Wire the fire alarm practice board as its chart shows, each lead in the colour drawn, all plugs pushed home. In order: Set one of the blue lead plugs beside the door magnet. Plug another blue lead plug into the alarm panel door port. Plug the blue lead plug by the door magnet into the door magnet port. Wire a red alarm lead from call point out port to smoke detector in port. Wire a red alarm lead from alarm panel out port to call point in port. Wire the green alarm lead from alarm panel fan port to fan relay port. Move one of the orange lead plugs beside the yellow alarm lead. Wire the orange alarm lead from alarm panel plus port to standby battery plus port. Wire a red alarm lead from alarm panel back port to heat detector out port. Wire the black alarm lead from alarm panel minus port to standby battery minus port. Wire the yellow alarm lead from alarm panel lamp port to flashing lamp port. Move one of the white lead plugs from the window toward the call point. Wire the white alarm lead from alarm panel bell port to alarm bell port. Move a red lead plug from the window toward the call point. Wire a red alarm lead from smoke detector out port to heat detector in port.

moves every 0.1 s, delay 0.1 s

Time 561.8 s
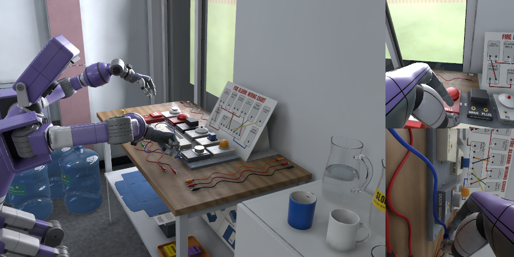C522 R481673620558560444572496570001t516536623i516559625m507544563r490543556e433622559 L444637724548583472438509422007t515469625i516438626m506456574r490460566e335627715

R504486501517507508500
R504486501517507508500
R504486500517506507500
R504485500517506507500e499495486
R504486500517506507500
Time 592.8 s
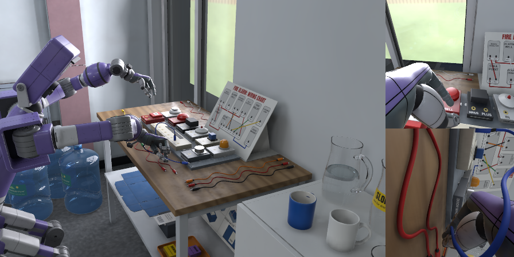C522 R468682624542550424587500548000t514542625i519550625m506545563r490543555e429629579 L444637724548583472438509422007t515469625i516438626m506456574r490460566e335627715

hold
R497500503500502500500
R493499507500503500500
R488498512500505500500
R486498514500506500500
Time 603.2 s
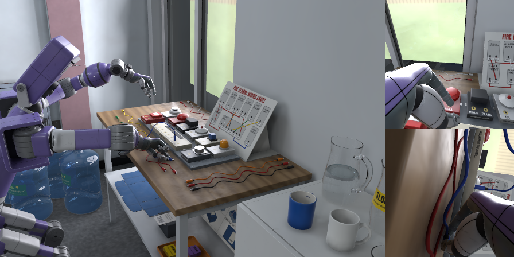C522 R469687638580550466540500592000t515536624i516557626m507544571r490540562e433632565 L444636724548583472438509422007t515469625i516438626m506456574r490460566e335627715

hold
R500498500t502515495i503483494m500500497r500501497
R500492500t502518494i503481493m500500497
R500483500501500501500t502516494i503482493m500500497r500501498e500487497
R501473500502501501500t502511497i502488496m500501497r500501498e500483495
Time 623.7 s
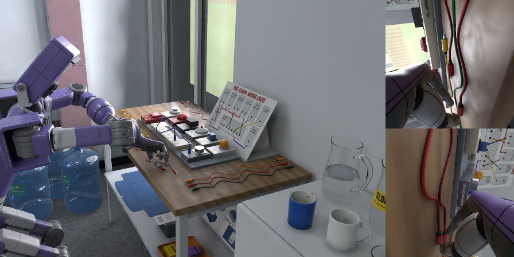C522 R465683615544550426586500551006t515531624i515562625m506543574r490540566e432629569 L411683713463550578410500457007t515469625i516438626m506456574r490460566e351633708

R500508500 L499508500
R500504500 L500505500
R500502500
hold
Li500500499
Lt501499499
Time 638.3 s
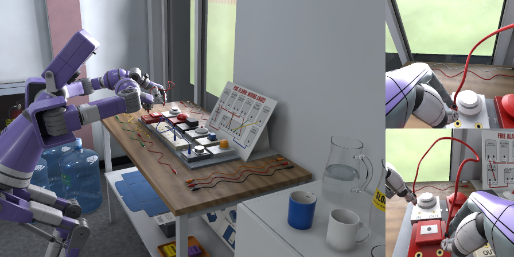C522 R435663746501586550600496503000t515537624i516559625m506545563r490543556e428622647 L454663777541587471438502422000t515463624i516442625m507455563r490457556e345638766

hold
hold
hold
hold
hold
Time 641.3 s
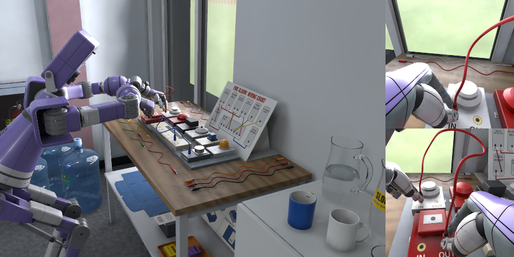C522 R435673749500588548600499503000t516538624i516558625m506545563r490544555e426631651 L456673777545583467438502421000t515462624i516443625m507455563r490457556e344643765

R500502500t500510497i502490497 L500502500t501490497i502510497
R500500500500500500500t500500499i500499500 L500500500500500500500t500501500i500501500
Rt500499500i500501500 Li500499500
Rt500499500i500501500 Lt500501500i500499500
Rt500499500i499502500 L500500500500500501500t500501500i500498500
R500500500501500501500t500498500i499502500 L501500500501500502500t500502500i499498500
R501500500i499502500 L502500500502500503500i499498499
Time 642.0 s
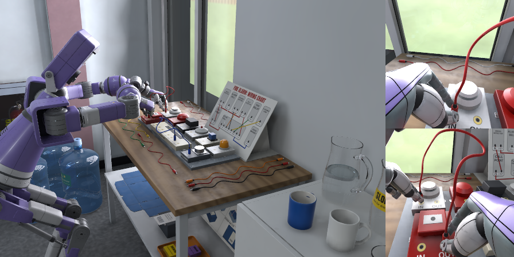C522 R435673749500588548600499503002t516535624i516560626m506545563r490544555e426631651 L456673777545583467438502421002t515465624i516440626m507455563r490457556e344643765

R502500499502500501500 L502500500502500504500t500502500i500499500m500500501
Rt500498500i500500499m500501503r500498504 L501499500501500504500t500502500m500499503r500502504
Rm500500505r500497506 L501500500501500503500m500499503
Rr500497507 Lm499501506r500501505
Rm500499506r500499505 L500500500t500501500r500501505
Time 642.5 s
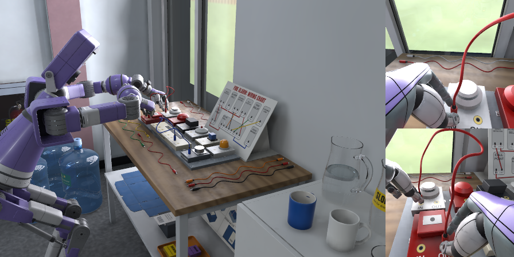C522 R436673749499587550600500503006t515532624i515562625m506545566r490541559e427631650 L456673777540586469438500422006t515468624i516438626m507454566r490459559e347642764

Ri500500501m500500504r500500504 Lm500500504r500501505
Rm500500502 Li499500500m500500502
Rm500500502r500500502 Lm500500502r500500502
Lm500500502
R500496501m500500502 L501496500m500500502
R500492501 L501493500
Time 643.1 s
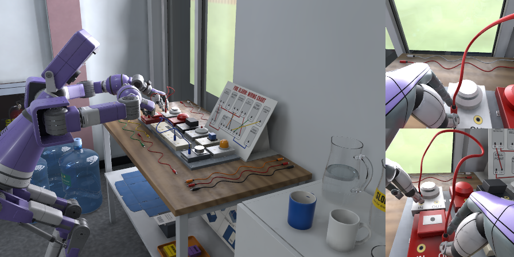C522 R436673749499587550600500503006t515532624i515562626m506544572r490540566e427631650 L456673777540587469438500422006t515468624i515438626m506456572r490460566e347642764

R501490501m500500501 L501491499m500501501
R501492502m500499501 L501492499m500501501
R500495502 L501495499500500501500
hold
hold
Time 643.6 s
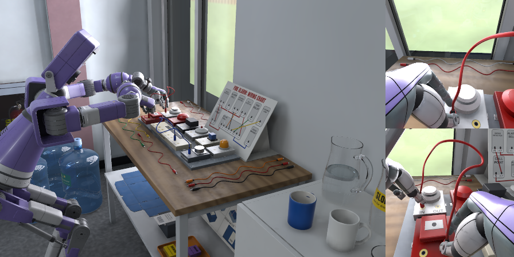C522 R436669750499587550600500503006t515532624i515562626m506543574r490540566e426630651 L457669777539587469438500421006t515468624i515438626m506457574r490460566e348640764

hold
Rt500505500i501494500 Lt500495500i501506500
hold
Ri501493500 Lt500495500i501507500
Rt500504500i501494500 Lt500495500i501506500
Rt499504500i500494499
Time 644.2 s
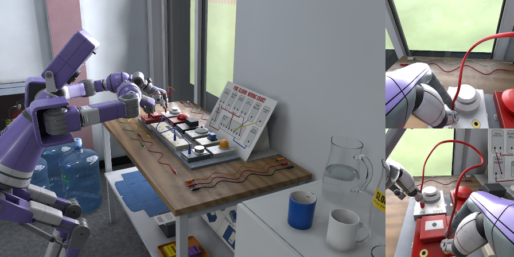C522 R436669750499587550600500503000t515536624i516556626m506543574r490540566e426629651 L457669777539587469438500421000t515464625i516444626m506457574r490460566e348640764

Rt500501500i500496499 Lt501495499i501507498
Rt500507498i501491497m500500499r500500499 Lt501490497i502512496m500500498r500500498
Rt501511496i502487495m500500497r500500497 Lt501486495i502516494m500500497r500500497
Rt501513496i503485495 Lm500500497r500500497
Rm500500497r500500497 Lm500500497r500500497
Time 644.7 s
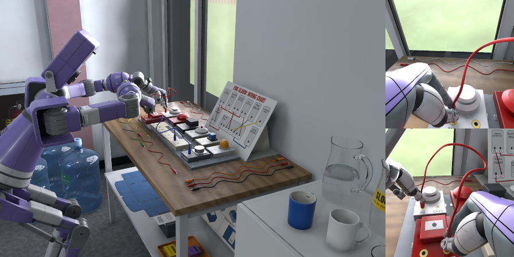C522 R436669749499587550600500503000t515537625i516553626m506543572r490540564e427629651 L457669777539587469438500421000t515462625i516446626m506457572r490460563e348640764

Rt501513496m500500497r500500497 Lm500500497r500500497
Rm500500497 Lm500500497r500500497
Rm500500497r500500497
Lm500500497r500499497
Rm500500497r500501497
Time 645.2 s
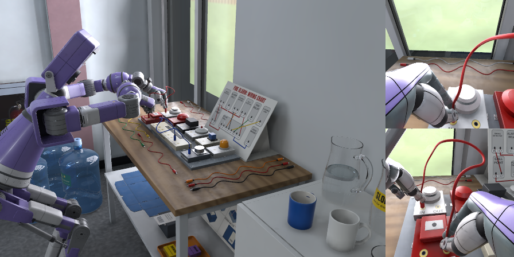C522 R436669749499587550600500503000t516537625i519552626m507543567r490540560e426629651 L457669777539587469438500421000t515462625i516446626m506457568r490460559e348640764

Lm500500497r500499498
Rm500500497r500501498
Lm500499498r500499499
Rt500515495i500486494m500501498r500501499
R500502499t501518494i501483493 L500502500t502483494i504519493m500499499r500499499
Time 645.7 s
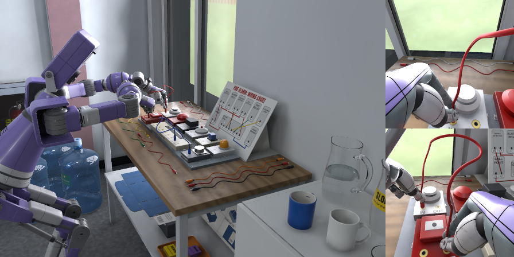C522 R436669749499587550600500503000t516537625i518552626m507544564r490542557e426629651 L457669777539587469438500421000t515462625i516446626m507456564r490458556e348640764

R501504498500500501500i503482493m500501499r500501499 L500503501t501486495i503516494m500499499
R501507498 L500505501
R501509500 L501508501t501483494i503516493
R500511501 L501510501t502482494i503518493
R501513501 L500512501
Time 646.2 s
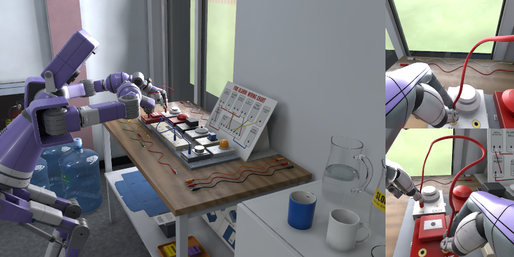C522 R436669749498586551600500503000t515537625i517551626m507545562r490543556e427630650 L457669777540586469438501422000t515463625i516447626m506455563r490457556e348640764

R501514501 L500514501
R501516501t501520493i503483493 L500515501
R501516501 L501516501
hold
Rt499521493i502484493
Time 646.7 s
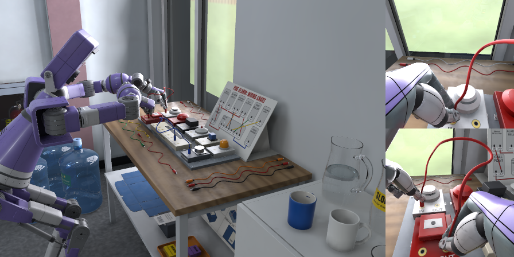C522 R436670749498586551600500503000t518536625i518548625m507545562r490543556e427631650 L457670777541586469438501422000t517464625i517449626m506455563r490457556e348641764

L500515501
hold
hold
hold
hold
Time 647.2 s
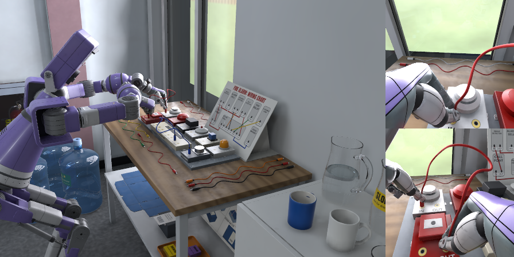C522 R436670749498586551600500503000t518537625i518548625m507545562r490543556e427631650 L457670777541586469438501422000t517464625i517448626m506455563r490457556e348641764

R500507500499500501500e501498498 L501508501500500501500t500481493
R500502499500500501500t498516495i501490496m500500502r500499502 L501502500500500500500t499486495i502512495m500501502r500500502
R501501500500500500500t498504497i499503499m500498507r500498506 L501501500t499496498i500500499m500501506r500501505
Rt498496499i498512501m500499507r500497507 Lt499504499i499491499m500501510r500504507
R500504499t498494499i498514500m500500506r500498507 L500504500t499505499i499491499m500499507r500502507
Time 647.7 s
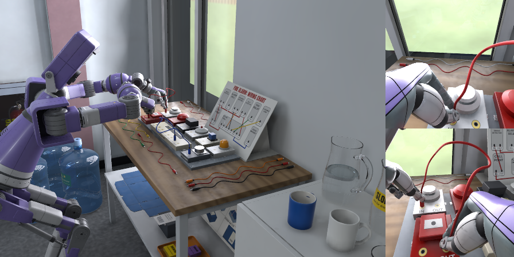C522 R436670749498586552600501503000t517537625i517551625m507543567r490541560e428630649 L457670777541586469438501422000t516464625i517446626m507456567r490458559e347641764

R500507499499500500500t498493500i498512500m500500503r500500505 L499507501500499501500t499506500i499491500m500500502r500501505e499498500
R500507500t499496500i498508500m500500502 L499507501t499503500i499496500m500500502r500499503
R500505501499500500500t499499500i499501500m500500502 L499505501500500501500
R500503500t500501500i500498500m500500502 Li500501500
R500501500i500497500m500500502 L500501500m500501501
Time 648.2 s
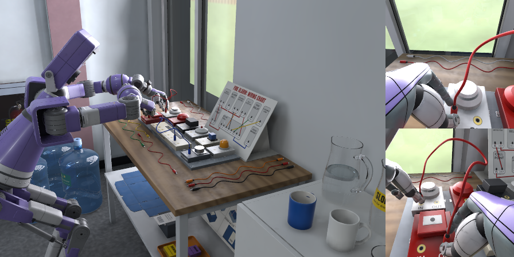C522 R436673749498586550600501503008t515531624i515564625m507543572r490540566e427631649 L457673777540587469438500421007t515469624i515437625m507456573r490460566e347641764

hold
hold
R500496500 L501497500
R501492499500500499500 L501493499
R501490499 L502491499
R500492500 L502493499
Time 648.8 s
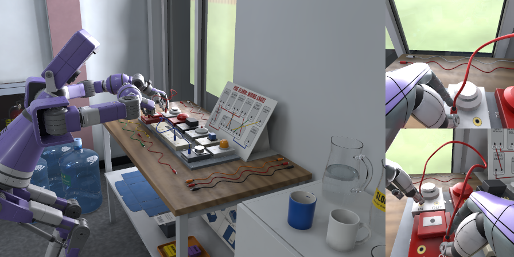C522 R436671748498586550600500503006t515532624i515562625m507543574r490540566e427630649 L457671777540587469438500421007t515469624i516438625m507457574r490460566e348641764

R500495500 L502496499
hold
L500500500
hold
Rt500502500i500498500 Lt500498500i500502500
Rt500504500i500496500 Lt500496500i500504500
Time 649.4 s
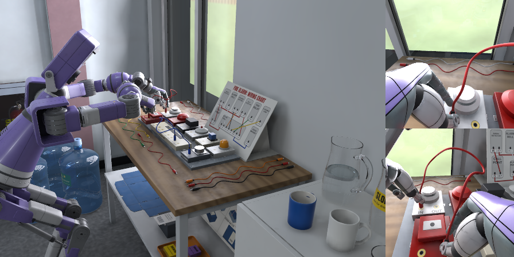C522 R436669748499586550600500503006t515532624i515562625m507543574r490540566e427629649 L457669777540587469438500421007t515469624i516438625m507457574r490460566e348640764

hold
Rt500504500i501496500 Lt500497500i500504500
Rt500504500i501496500 Lt500497500i500504500
Rt500504500i501496500 Lt500497500i500504500
Rt500504500i500496500 Lt500497500i501504500
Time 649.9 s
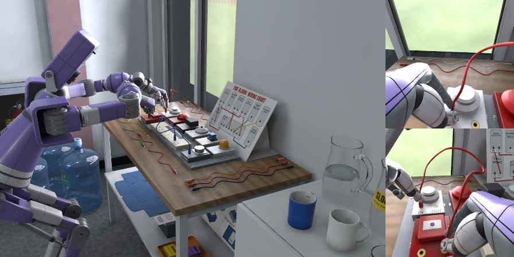C522 R436669748499586550600500503000t515537624i516556626m507543574r490540566e427629649 L457669776540587469438500421000t515464624i516444625m507457574r490460566e348640764

Rt500503499i500497499 Lt500500499i500501500
Rt500508497i501491497m500500498r500500498 Lt500495499i501506498m500500499r500500499
Rt501513496i502487496m500500497r500500497 Lt501490497i502511496m500500497r500500497
Rt501513496i502487496m500500497r500500497 Lt501488497i502512496
Rm500500497r500500497 Lm500500497r500500497
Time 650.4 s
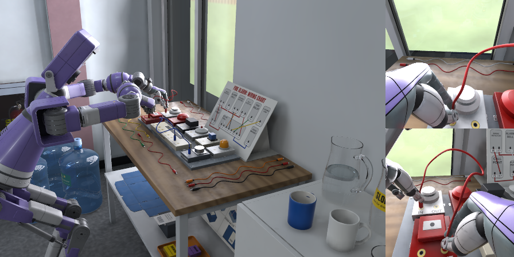C522 R436669748499586550600500503000t515538624i516555626m507544572r490541564e427629649 L457669777540587469438500421000t515463624i517446625m507457572r490460564e348640764

Rm500500497r500500497 Lm500500497r500500497
Rm500500497r500500497 Lt501489496i502512495m500500497r500500497
Rm500500497r500501497 Lt501488496m500500497r500500497
hold
Rm500500497r500501497 Lm500500497r500499497
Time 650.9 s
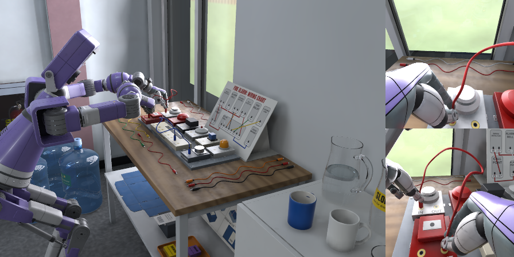C522 R436669748499586550600500503000t515538625i516554626m507544567r490541559e427629649 L457669776540587469438500421000t515462624i516446625m507457567r490459559e348640764

R500501501t501515495i502485494m500500497 L500501500t501487496i502514495m500500497
R500503503t502517494i503484493r500501498 L498502501t502485495i503516494m500500497
R500505504i503483493m500501498 L497504503m500499498r500499499
R500508503 L498506503t502484494i503516493
R500510502r500501500 L499508502t501484494i502516493m500499499r500499499
R500511501 L500510501
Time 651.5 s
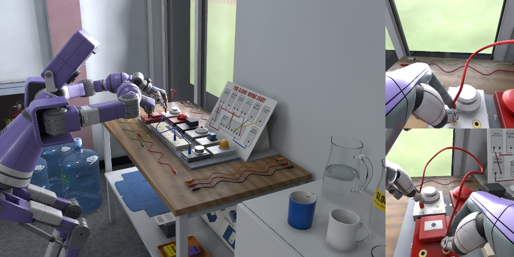C522 R436669749499586551600500503000t515539625i516554626m507545563r490543556e427630650 L457669777540586469438501421000t516462624i517446626m507456563r490458556e348640764

R500513501 L500512501
R500515501 L500515501
R500514502 L500516502
hold
L500512501
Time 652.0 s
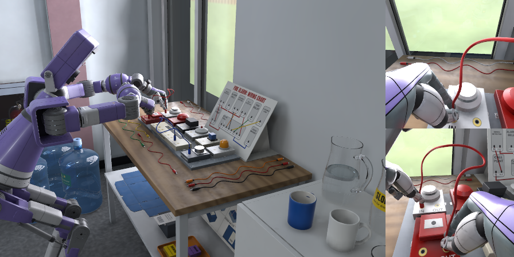C522 R436671749499586551600499503000t516539625i516554626m507545563r490543556e427631650 L456671777541586469438501421000t516462624i517447625m507455563r490457556e347641764

hold
hold
hold
hold
hold
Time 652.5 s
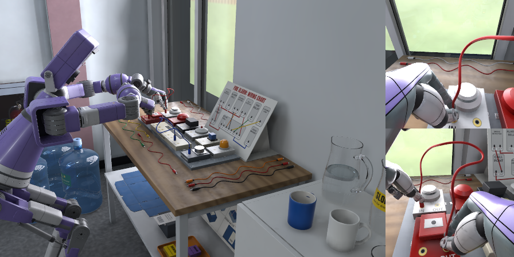C522 R436671749499586551600499503000t517539625i516554626m507545563r490543556e427631650 L456671777541586469438502421000t516462624i517446625m507455563r490457556e347641764

hold
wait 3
L500511501
R501509501t499512495i502488495m500500502r500499502 L500509501t500489496i502511495m500500502r500500502
R500507501t498502498i500499498m500497504r500499505 L500507501t499498499i500501499m500502504r500501505
R500505501499500500500t498494500i499507500m499499509r500497509 L500505501500500501500t499506500i499493500m500501509r500504507
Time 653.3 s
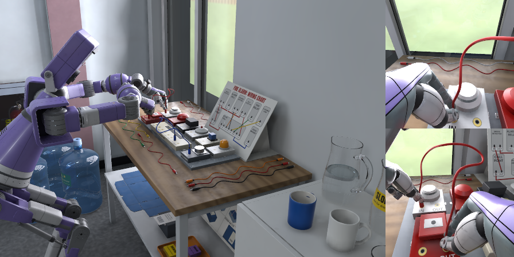C522 R436671749499586551600499503000t517538624i516554625m507545564r490543557e427631650 L456671777541586469438501421000t517462624i517446625m507455564r490457557e347641764

R500502501t498493500i499508500m500500505 L500502501500500500500t498507500i498492500m500500506r500502507
R500498500500500500500t498493501i499508501m500500503r500499505 L499498501t498507500i498492500m500500503r500501505
R500489496i499504500m500500502e503491495 L497489501500500499500i499496500m499500502
R500483492t500499500i500501500e505488491 L494482503t500500501i500499500
R500475489t500501500i500499500m500500502e505486491 L492475506i500501500m500500502
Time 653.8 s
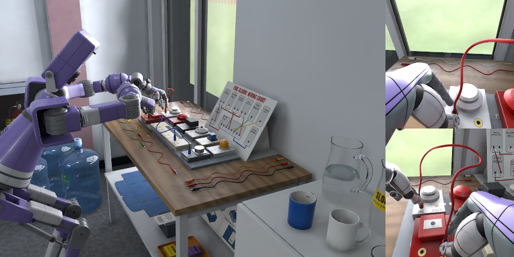C522 R436669748499586551600499503008t515530625i515563625m506543572r490540566e427630649 L455669777541586469438501421008t515470624i515437625m506456572r490460566e346641765

R500468489500500500500m500500502e504482491 L491468508t500499500m500500502
R500459490e503477490 L491459507
R501453491e500474494 L493453505
R500447492 L494447504
R500448493 L495449503
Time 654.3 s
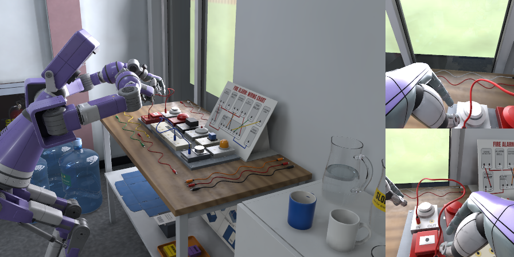C522 R436648743499586551600499503006t515531625i515562625m506543574r490540566e429619645 L451648781541586469438501421007t515469624i515438625m506457574r490460566e345633766

R500459494 L495459504
R500471496 L497471503e503484497
R500486498 L499485501
hold
R501501500
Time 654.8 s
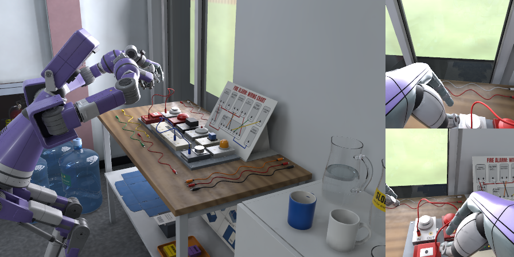C522 R436632740499586551600499503006t515531625i515562625m506543574r490540566e427610644 L449631782541586469438501421007t515469624i515438625m506457574r490460566e347624765

hold
hold
hold
B496500500
B484499500
B468499500
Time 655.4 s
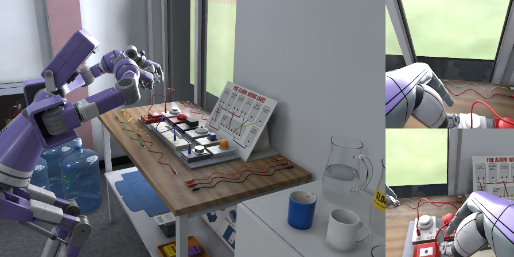C522 R436632740499586551600500503006t515531625i515562625m506543574r490540566e427610643 L449632782541586469438501421007t515469624i515438625m506457574r490460566e347624764

B455499500
B448499500
L498499500 B450499500
B459499501
B474499501
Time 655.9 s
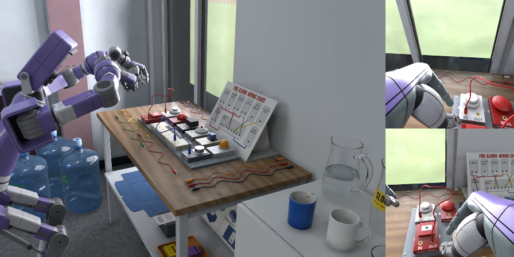C522 R414632728499586551600499503006t515531625i515562625m506543574r490540566e408610633 L427631770541586469438502421007t515469624i515438625m506457574r490460566e327624754

B491499500
hold
hold
hold
hold
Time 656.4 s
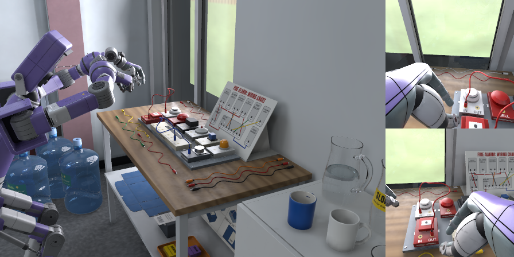C522 R411632727499586551600499503006t515531625i515562625m506543574r490540566e402610630 L424632768541586469438501421007t515469624i515438625m506457574r490460566e321624751

hold
hold
R505501492498499499500 L501502497501500501500
R510501482495499499500 L501503493503501502500
R518502469491498498500 L502505487505502504500
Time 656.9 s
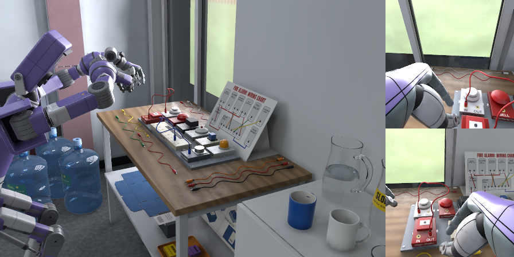C522 R412632724500587549600498504006t515531625i515562625m506543574r490540566e402610629 L424632767540587470438502421007t515469624i515438625m506457574r490460566e322624751

R525502459488497497500 L502507484507502506500
R528503454486497497500e511493467 L502508481508502507500
R528503452485497497500 L502509480508502507500
R528503451485497496500 L502509480508502506500
R527504453486497496500 L502508482508502506500
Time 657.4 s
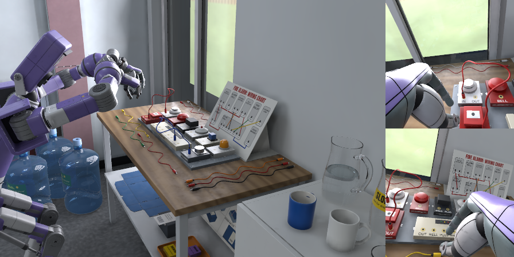C522 R424634703502595530599495509006t515531625i515562625m506543574r490540566e408608613 L424636759530593480435505424007t515469624i515438625m506457574r490460566e324623749

R528504453486497497500e505496468 L503508481508502507500
R528504452485497497500 L503508480508503507500
R528503452485497496500 L502509481507502507500
R528504452485497496500 L502510481507502507500
R528504454486497497500 L503509482508502506500
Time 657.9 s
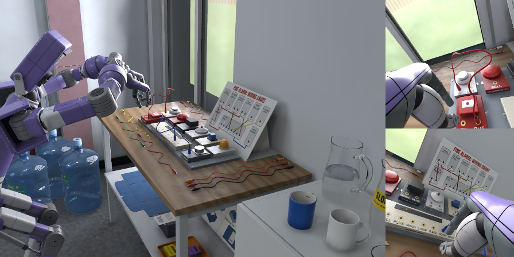C522 R440636674509600502598491518006t515531625i515562625m506543574r490540566e411608596 L425641749517598494431508428007t515469624i515438625m506457574r490460566e329622747

R528505453486497497500e498498470 L503509480508503506500
R528505452486497496500 L502509481508502507500
R528504452486497496500 L502509480508502507500e513494491
R527504453486497496500 L503509481507502506500
R528504452486497496500 L502510481507502507500
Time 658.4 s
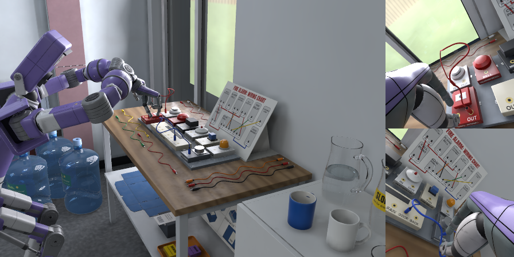C522 R456638647516596478596490526006t515531625i515562625m506543574r490540566e410608580 L426646739506599508427510432007t515469624i515438625m506457574r490460566e335621743

R528505452485497496500 L502510481508502507500
R527505453486497497500e495504478 L503509481508503506500
R527505453486497497500e494504478 L502510481508503506500
R527505453486497496500e493505477 L502510480508502507500
R523509460487497496500e495507482 L503510480509502508500
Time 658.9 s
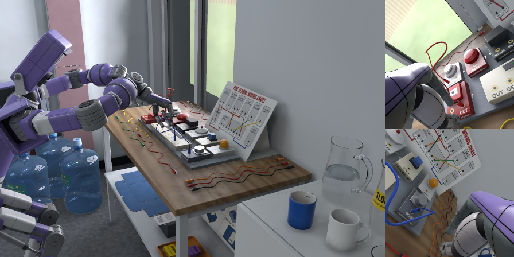C522 R469640623523587457594492533006t515531625i515562625m506543574r490540566e408611567 L426651731496598521424511436007t515469624i515438625m506457574r490460566e342620737

R518513470488498496500e497508488 L503510481510503509500
R510520482489498497500e499509493 L503513480512503510500
R504523494490498497500e501509498 L503514480514504511500
R501525500491498497500e503507503 L503514480515504512500
R499527501491498498500 L502515479515504513500
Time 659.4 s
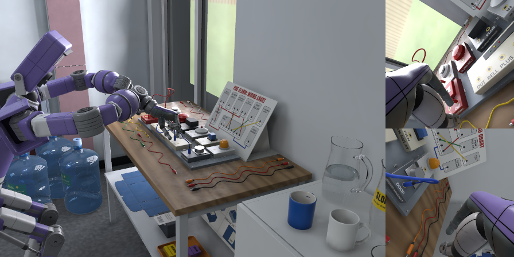C522 R478648609530574440592494539006t515531625i515562625m506543574r490540566e406615561 L427657721481589541419509442007t515469624i515438625m506457574r490460566e352619727

R499527501491498498500 L502516479515504513500
R499527501491498498500 L503516480515504512500
R500528502491498497500 L503517480515504512500
R500530501491498497500 L502519481515504512500
R499534501491498498500e505511510 L501526485513504511500
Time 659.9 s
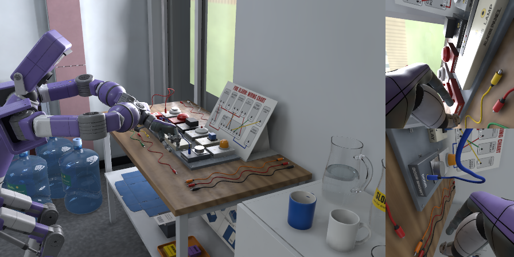C522 R478663609536560429590497543006t515531625i515562625m506543574r490540566e409620564 L428665710465565568413504451007t515469624i515438625m506457574r490460566e363622711

R499536501491498498500e505511511 L501531490510504509500e510525480
R500532501493498498500 L501530495507502506500e505527487
R500524501495499499500 L500523499504501503500e502525494
R500512500 L500512500502501501500
R499504500
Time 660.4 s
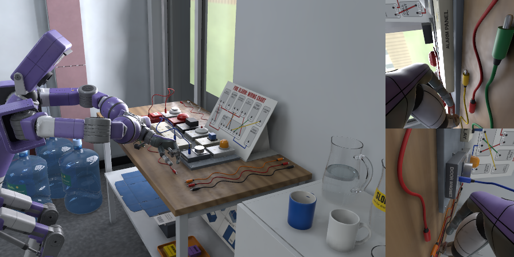C522 R478678609539550423589500546006t515531625i515562625m506543574r490540566e411626569 L428678707461550577411500455007t515469624i515438625m506457574r490460566e367633702

hold
hold
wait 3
R501500500
hold
hold
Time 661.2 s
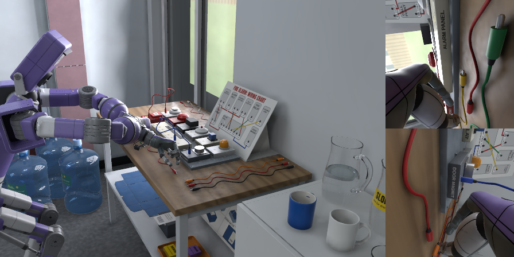C522 R478679609539550423589500546006t515531625i515562625m506543574r490540566e411627570 L428679707462550578410500456007t515469624i515438625m506457574r490460566e367635702

hold
R500503501 L500503500
R499508501 L500508500500499500500e500510499
R499513500500499500500 L500513500500498500500e500517497
R500515499 L500515500e500519496
R500514500 L500514500500499500500e499516496
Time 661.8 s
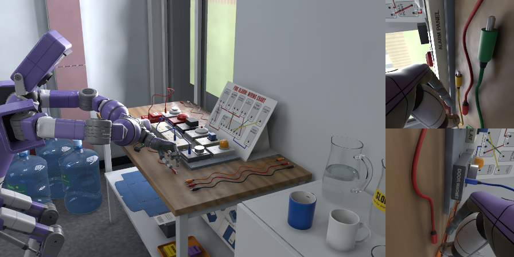C522 R478682610540550423589500546006t515531625i515562625m506543574r490540566e411628570 L428682707461550577411500454007t515469624i515438625m506457574r490460566e367639702

R499512501 L500512500e499513497
R500508500 L500508500e499510498
R500504499 L500504500e500507499
R500502500
L500501501
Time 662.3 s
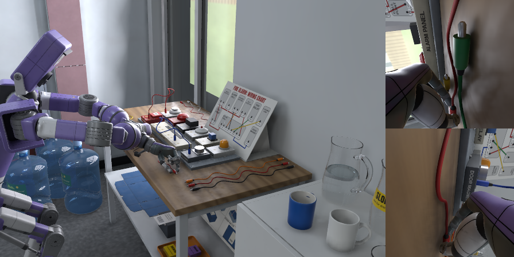C522 R478687609540550423589500546006t515531625i515562625m506543574r490540566e412630571 L429687707460550577411500454007t515469624i515438625m506457574r490460566e366645700

R500501500
R500501500500500500500 Lt501497499i501503499
Lt501493498i501507498m500500497r500499498
Rt501500500 Lt501492498r500500497
Rt501500499 Lt501493498i501508498m500500497r500500497
